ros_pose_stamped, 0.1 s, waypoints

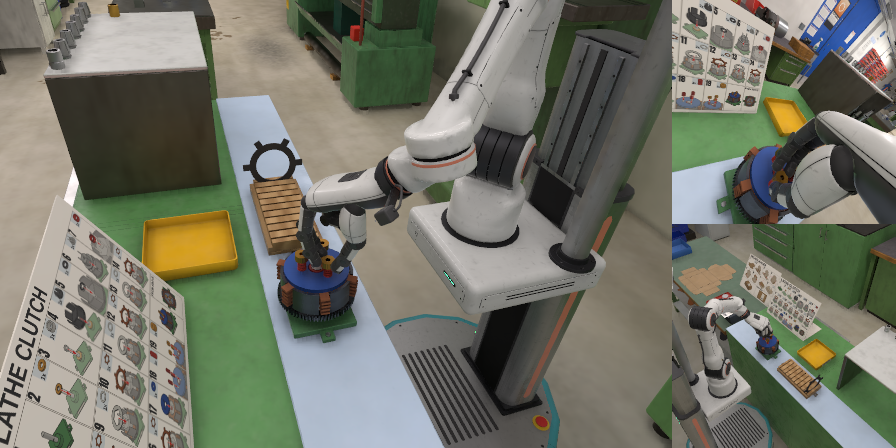R 451 117 977, 5 -5 -100, 66 -75 7, 16, tips 22 48 176, 33 83 177, 9 87 178, -14 57 89, -30 57 80. Base. Camera 642 705 1498, -26 -77 -59, -95 30 4
pose: {position: {x: 0.4508, y: 0.1173, z: 0.9773}, orientation: {x: 0.934, y: 0.354, z: 0.017, w: 0.033}}
gripper: {position: 0.0158}
thumb: {thumb_x: 0.0224, thumb_y: 0.0479, thumb_z: 0.1763}
index: {index_x: 0.0330, index_y: 0.0834, index_z: 0.1775}
middle: {middle_x: 0.0089, middle_y: 0.0867, middle_z: 0.1777}
ring: {ring_x: -0.0138, ring_y: 0.0572, ring_z: 0.0893}
little: {little_x: -0.0304, little_y: 0.0565, little_z: 0.0805}
base: {forward: 0.0000, left: 0.0000, turn_left: 0.000}

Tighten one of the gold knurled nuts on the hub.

pose: {position: {x: 0.4546, y: 0.1194, z: 0.9752}, orientation: {x: 0.996, y: 0.075, z: 0.007, w: 0.037}}
gripper: {position: 0.0010}
thumb: {thumb_x: 0.0217, thumb_y: 0.0594, thumb_z: 0.1732}
index: {index_x: 0.0330, index_y: 0.0799, index_z: 0.1764}
middle: {middle_x: 0.0090, middle_y: 0.0790, middle_z: 0.1754}
ring: {ring_x: -0.0143, ring_y: 0.0585, ring_z: 0.0862}
little: {little_x: -0.0299, little_y: 0.0568, little_z: 0.0784}
base: {forward: 0.0000, left: 0.0002, turn_left: 0.000}
